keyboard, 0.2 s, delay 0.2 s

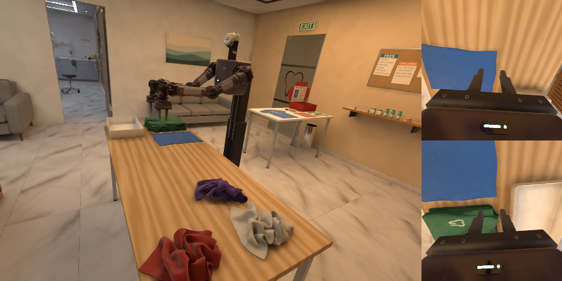R -414 418 1598, 0 100 0, -86 0 -50, 36. L -300 416 1403, 0 100 0, -87 0 -50, 36. Base. Camera 1423, 4 36 93, 99 -11 0

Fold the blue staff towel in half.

R> f18 L> d1 f19
